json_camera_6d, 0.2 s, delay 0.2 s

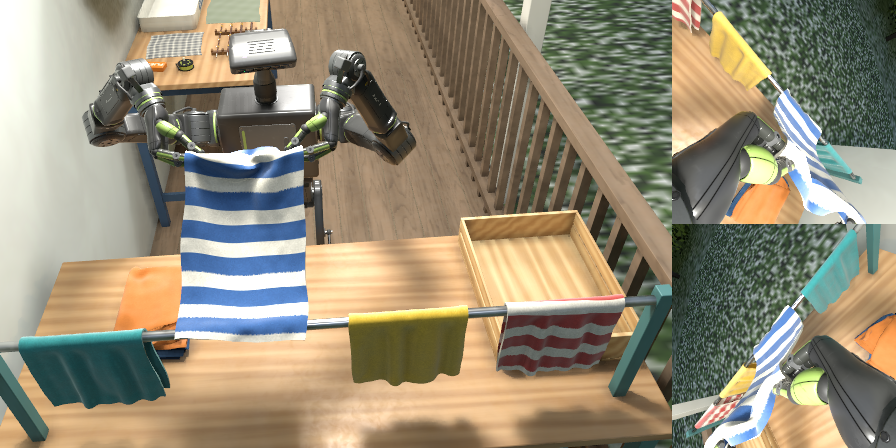R -293 -145 1269, 92 40 -2, -40 91 -8, 0, tips 15 40 126, 21 53 126, 5 50 127, -13 47 122, -27 49 109. L -91 -153 1275, -86 50 -6, -50 -86 5, 0, tips 14 -40 125, 21 -52 126, 3 -49 127, -13 -47 122, -28 -49 109. Base. Camera 2119, -3 -75 -66
{"right": {"position": [-0.293, -0.145, 1.269], "rotation": [0.012, -0.080, -0.997, -0.398, 0.914, -0.078], "gripper": 0.000, "thumb": [0.015, 0.040, 0.126], "index": [0.021, 0.053, 0.126], "middle": [0.005, 0.050, 0.127], "ring": [-0.013, 0.047, 0.122], "little": [-0.027, 0.049, 0.109]}, "left": {"position": [-0.091, -0.153, 1.275], "rotation": [0.022, -0.072, -0.997, -0.503, -0.863, 0.051], "gripper": 0.000, "thumb": [0.014, -0.040, 0.125], "index": [0.021, -0.052, 0.126], "middle": [0.003, -0.049, 0.127], "ring": [-0.013, -0.047, 0.122], "little": [-0.028, -0.049, 0.109]}, "base": [0.000, 0.000, 0.000]}

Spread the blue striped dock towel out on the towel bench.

{"right": {"position": [-0.296, -0.197, 1.249], "rotation": [0.007, -0.138, -0.990, -0.394, 0.910, -0.130], "gripper": 0.000, "thumb": [0.021, 0.083, 0.102], "index": [0.018, 0.030, 0.115], "middle": [0.005, 0.036, 0.119], "ring": [-0.013, 0.047, 0.122], "little": [-0.028, 0.049, 0.109]}, "left": {"position": [-0.094, -0.205, 1.254], "rotation": [0.021, -0.128, -0.992, -0.501, -0.859, 0.101], "gripper": 0.000, "thumb": [0.020, -0.080, 0.102], "index": [0.019, -0.029, 0.114], "middle": [0.005, -0.035, 0.119], "ring": [-0.013, -0.047, 0.121], "little": [-0.028, -0.049, 0.109]}, "base": [0.000, 0.000, 0.001]}
